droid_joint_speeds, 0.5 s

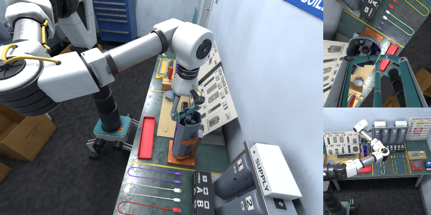R joints 70 64 -66 109 83 -98 -137, 541 -373 311, 0 0 -100, -100 0 0, 0, tips 0 -7 197, 4 4 198, -2 4 198. Torso joints 480. Base. Camera 500 -735 754, -5 67 -74, 99 12 4

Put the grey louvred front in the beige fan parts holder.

[-0.02, 0.07, 0.01, 0.11, 0.03, 0.01, 0.05, 0.52, 0.000, 0.000, 0.000, 0.000, 0.000, 0.000, 0.000, 0.000, 0.000, 0.000, 0.000, 0.000, 0.000]
